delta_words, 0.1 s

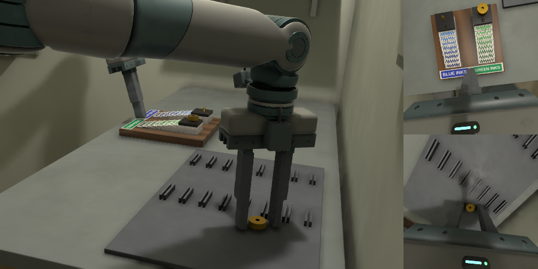R 104 314 598, 0 100 0, 97 0 25, 42. L -142 303 1119, 28 96 -7, -26 0 -97, 0. Base. Camera 338, 2 30 95, 100 -6 0

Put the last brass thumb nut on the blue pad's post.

R down 1 tipaway 0 close 42 L down 2 tipaway 0 B500500500
